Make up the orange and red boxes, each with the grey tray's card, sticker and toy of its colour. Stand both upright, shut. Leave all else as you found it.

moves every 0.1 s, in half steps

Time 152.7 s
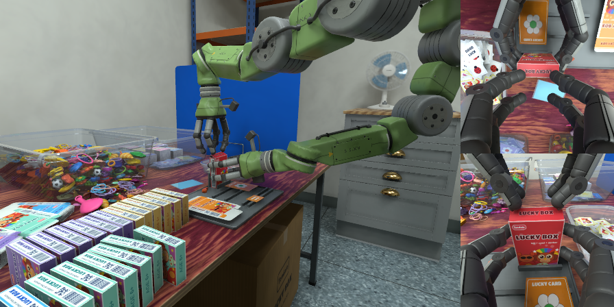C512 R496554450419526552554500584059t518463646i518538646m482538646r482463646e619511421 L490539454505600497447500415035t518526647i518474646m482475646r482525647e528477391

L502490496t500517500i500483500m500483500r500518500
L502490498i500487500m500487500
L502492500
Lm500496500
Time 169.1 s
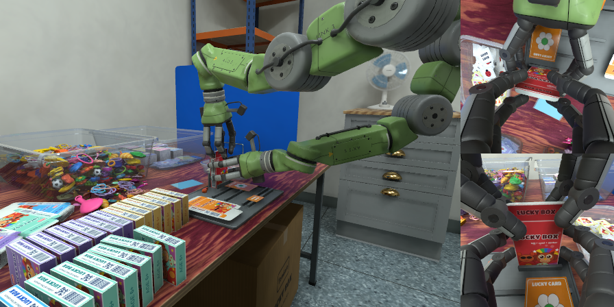C512 R496554450419526552554500584059t518463646i518538646m482538646r482463646e619511421 L496541449513598514459518410025t518520646i518480647m482480646r482520646e533486378

L502494500492506504500
L498488502484514510500
L482488514478518511500
L467492525478518511500
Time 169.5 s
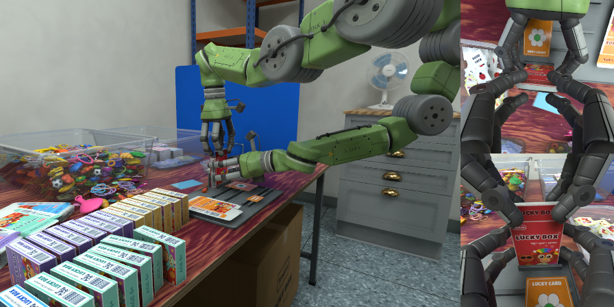C512 R496554450419526552554500584059t518463646i518538646m482538646r482463646e619511421 L494540451508600501450505413025t518520646i518480647m482480646r482520646e531482384

L476494519486512508500
hold
L500498496
L500496496502500502500
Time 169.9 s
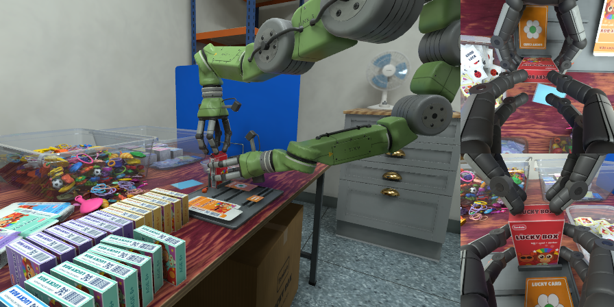C512 R496554450419526552554500584059t518463646i518538646m482538646r482463646e619511421 L491539453505600496447500415025t518520646i518480647m482480646r482520646e529478390

hold
hold
hold
hold
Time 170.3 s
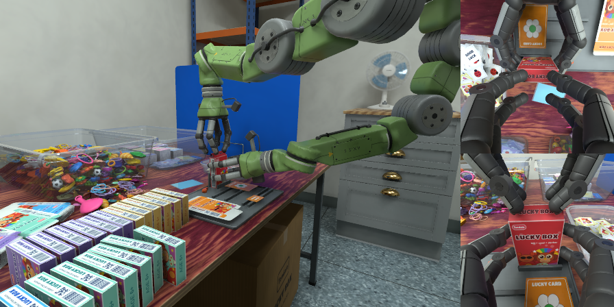C512 R496554450419526552554500584059t518463646i518538646m482538646r482463646e619511421 L491539453505600497447500415025t518520646i518480647m482480646r482520646e529478389

hold
hold
L500498500
L498498500500500498500
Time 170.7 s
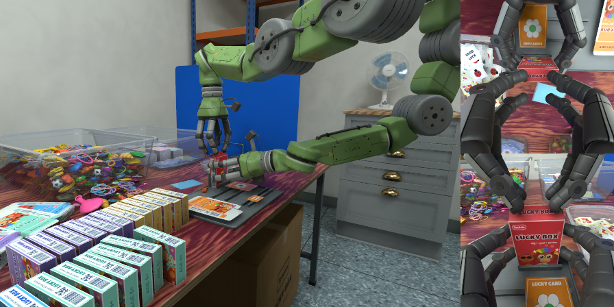C512 R496554450419526552554500584059t518463646i518538646m482538646r482463646e619511421 L491539453505600497447500415025t518520646i518480647m482480646r482520646e529478390

L496498500
L496500500
L496502500
L498502500
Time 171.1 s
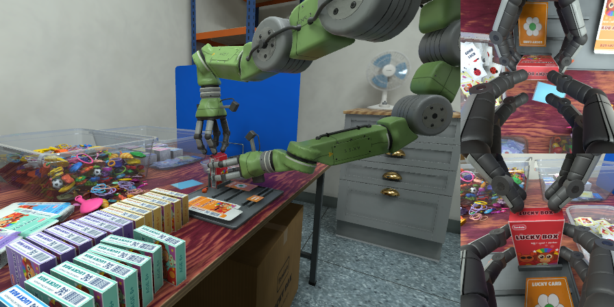C512 R496554450419526552554500584059t518463646i518538646m482538646r482463646e619511421 L490540453506600496447500415025t518520646i518480647m482480646r482520646e528477390

L498502500
L500502500
hold
hold
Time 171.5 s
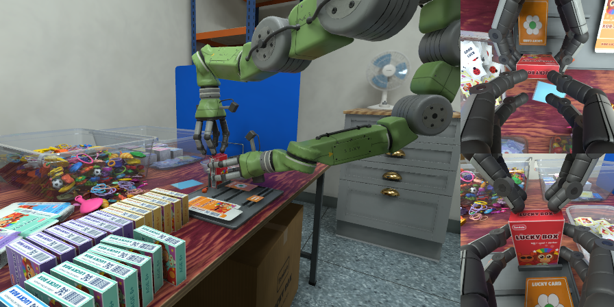C512 R496554450419526552554500584059t518463646i518538646m482538646r482463646e619511421 L490540454506600496447500415025t518520646i518480647m482480646r482520646e528477391

hold
L502500498
L500502498
hold
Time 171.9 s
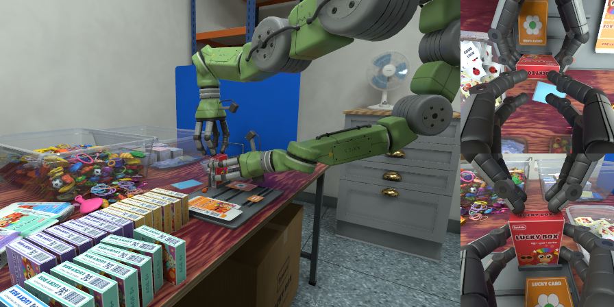C512 R496554450419526552554500584059t518463646i518538646m482538646r482463646e619511421 L490541454506600497447500415025t518520646i518480647m482480646r482520646e528477391

L500502500
L500502500
hold
L500500498
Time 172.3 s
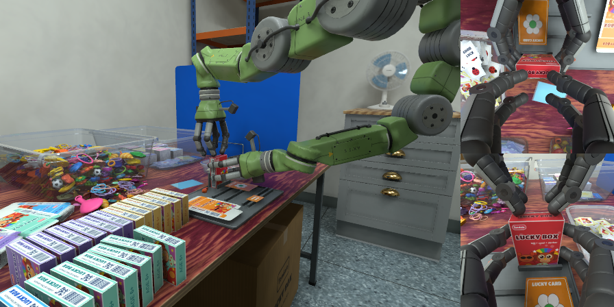C512 R496554450419526552554500584059t518463646i518538646m482538646r482463646e619511421 L489541454506600496447500415025t518520646i518480647m482480646r482520646e528477391

hold
hold
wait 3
L500496498
hold
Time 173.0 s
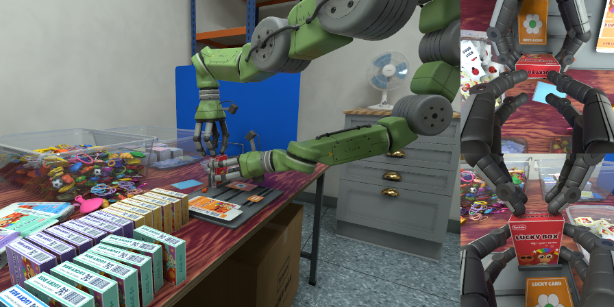C512 R496554450419526552554500584059t518463646i518538646m482538646r482463646e619511421 L489541454506600496447500415025t518520646i518480647m482480646r482520646e527477391

L502494498
L502494498
L502492498
hold
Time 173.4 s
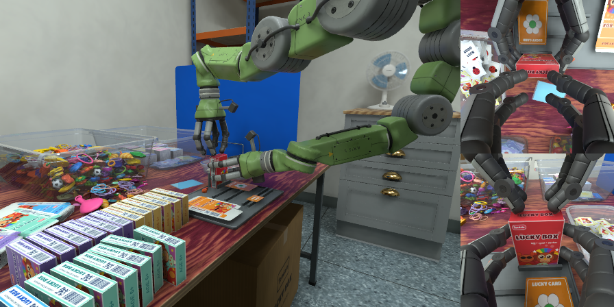C512 R496554450419526552554500584059t518463646i518538646m482538646r482463646e619511421 L489540454506600497447500415025t518520646i518480647m482480646r482520646e528477391

hold
hold
hold
hold
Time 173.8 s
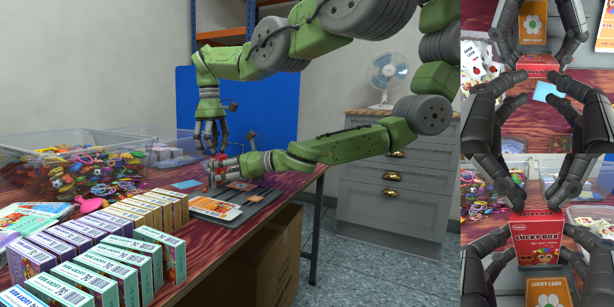C512 R496554450419526552554500584059t518463646i518538646m482538646r482463646e619511421 L489540454506600497447500415025t518520646i518480647m482480646r482520646e528477391

L502494498
L502490498
L504488498500500502500
L504488498
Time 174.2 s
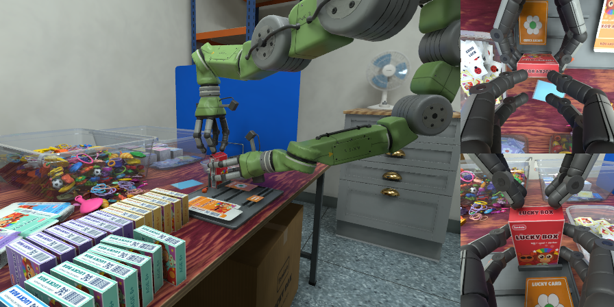C512 R496554450419526552554500584059t518463646i518538646m482538646r482463646e619511421 L490539454505600497447500415025t518520646i518480647m482480646r482520646e528477391

L502488498
L500488498
hold
hold
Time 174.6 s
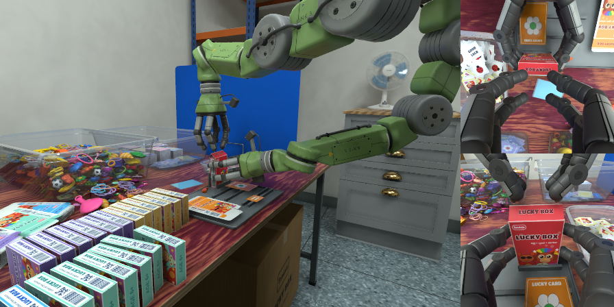C512 R496554450419526552554500584059t518463646i518538646m482538646r482463646e619511421 L490537454505600496447500415025t518520646i518480647m482480646r482520646e528476391

hold
hold
hold
L502504496
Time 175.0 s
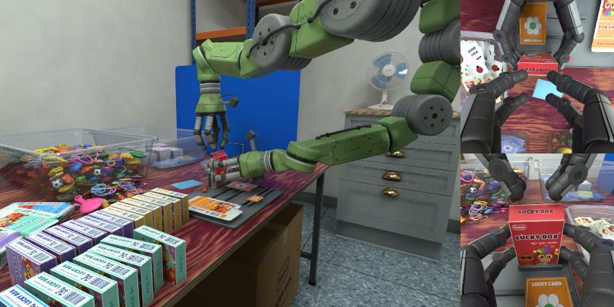C512 R496554450419526552554500584059t518463646i518538646m482538646r482463646e619511421 L490537454505600496447500415025t518520646i518480647m482480646r482520646e528476391

L504510496
L504512496
L502510498
L500508500
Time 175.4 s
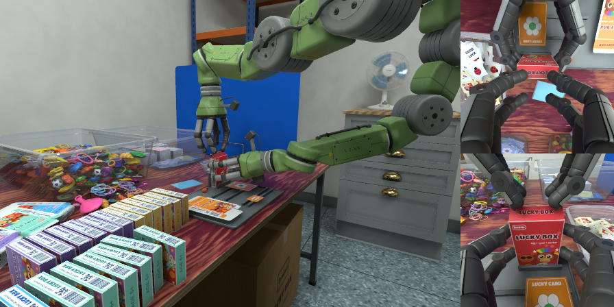C512 R496554450419526552554500584059t518463646i518538646m482538646r482463646e619511421 L490539453505600496447500415025t518520646i518480647m482480646r482520646e528477390

L500506500
L500504500
L498504500
L498504498
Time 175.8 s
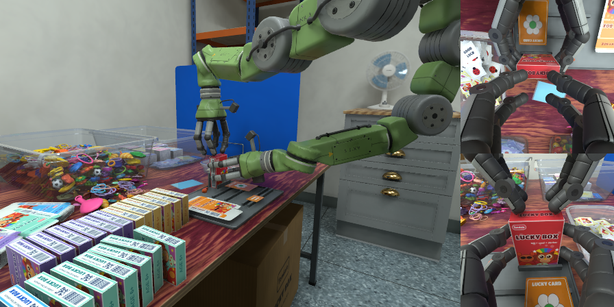C512 R496554450419526552554500584059t518463646i518538646m482538646r482463646e619511421 L490541454505600496447500415025t518520646i518480647m482480646r482520646e528477391

L500504498
hold
L502502498
hold
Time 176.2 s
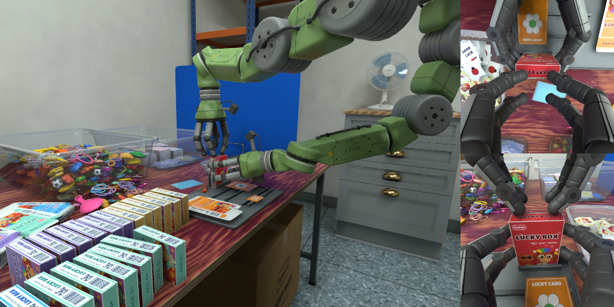C512 R496554450419526552554500584059t518463646i518538646m482538646r482463646e619511421 L489541454505600496447500415024t518520646i518480647m482480646r482520646e528477391

L500502498
hold
Li500499500
hold
L502500498500500500500
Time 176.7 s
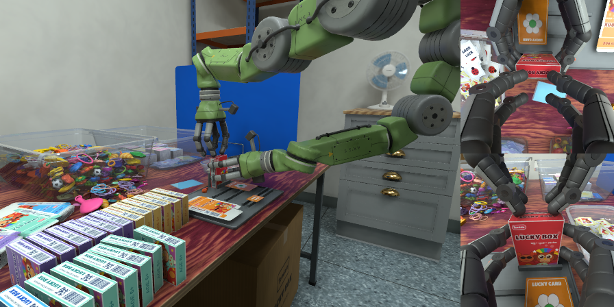C512 R496554450419526552554500584059t518463646i518538646m482538646r482463646e619511421 L489541454505600496447500415024t518520646i518480646m482480646r482520646e528477391

L502500498
Li500499501
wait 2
L500502498
hold
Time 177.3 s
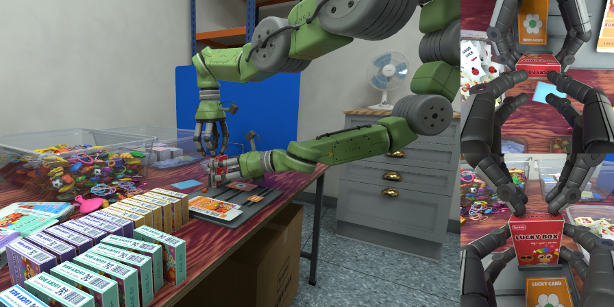C512 R496554450419526552554500584059t518463646i518538646m482538646r482463646e619511421 L489541454506600497447500415024t518520646i518480646m482480646r482520646e528477391

hold
Li500498501
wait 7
Li500497501
hold
hold
L502500498
L502498498
L502496498
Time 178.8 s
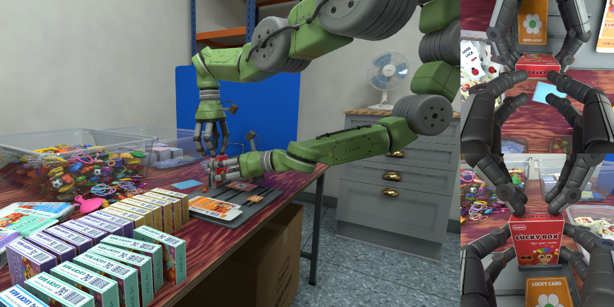C512 R496554450419526552554500584059t518463646i518538646m482538646r482463646e619511421 L489541454506600496447500415025t518520646i518479646m482480646r482520646e528477391

Li500498501
L500494498i500499501
L500494498i500501500
Li500502499
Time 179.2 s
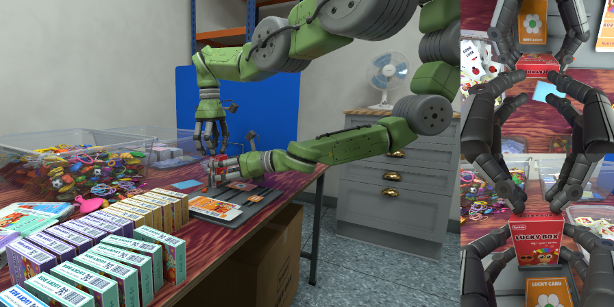C512 R496554450419526552554500584059t518463646i518538646m482538646r482463646e619511421 L489541454505600496447500415027t518520646i518478648m482480646r482520646e528477391

L502498498
hold
hold
hold
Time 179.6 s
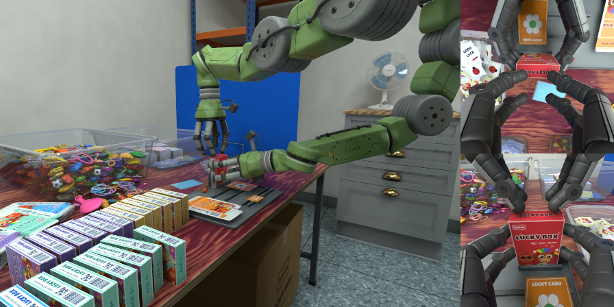C512 R496554450419526552554500584059t518463646i518538646m482538646r482463646e619511421 L489541454505600496447500415025t518520646i518479646m482480646r482520646e528477391

L500500498
L500502498
L500502498
L502502498
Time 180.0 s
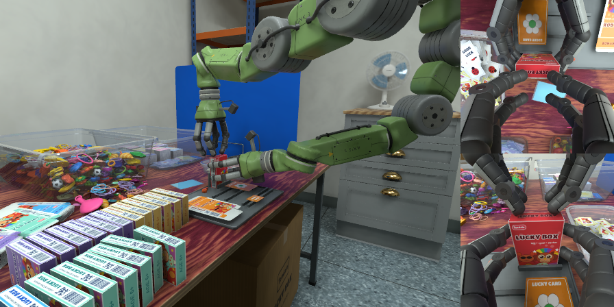C512 R496554450419526552554500584059t518463646i518538646m482538646r482463646e619511421 L489541454505600496447500415025t518520646i518479646m482480646r482520646e528477391

hold
R500498498500498500500 L502500498
hold
hold
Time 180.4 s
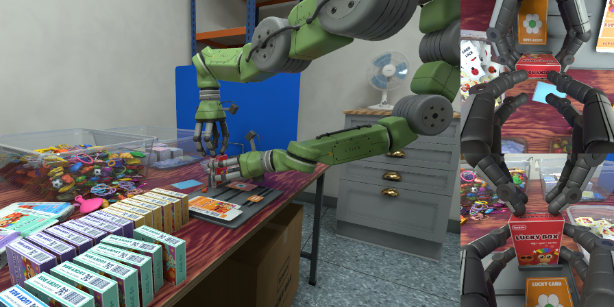C512 R496554450418526551553500585059t518463646i518538646m482538646r482463646e619511421 L489541454505600496447500415024t518520646i518480646m482480646r482520646e528477391

hold
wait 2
R502498498500498500500
hold
R502498498500498500500
